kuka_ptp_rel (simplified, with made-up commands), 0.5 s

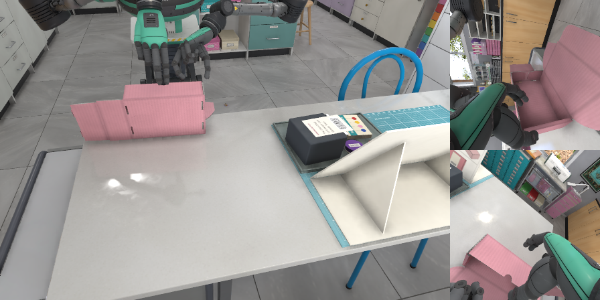R joints 89 25 -68 100 52 -98 65, 551 -24 955, -10 -2 -99, 99 -2 -10, 88, tips 15 -5 124, 24 98 125, 6 98 125, -10 40 66, -21 39 60. L joints 59 61 -60 135 46 -46 -26, 476 66 893, 70 -1 -72, -4 100 -5, 58, tips 15 -10 124, 24 -83 125, 6 -83 125, -10 -40 66, -21 -39 60. Torso joints 190. Base. Camera 1272 -10 1284, -74 16 -65, 20 98 2

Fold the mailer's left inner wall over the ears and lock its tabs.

R: PTP_REL {A1 -8.09, A2 23.73, A3 6.84, A4 9.20, A5 10.04, A6 20.75, A7 -35.84}
L: PTP_REL {A1 16.87, A2 -24.79, A3 1.63, A4 -32.47, A5 33.62, A6 -22.82, A7 -2.39}
L: GRIP(57.7)
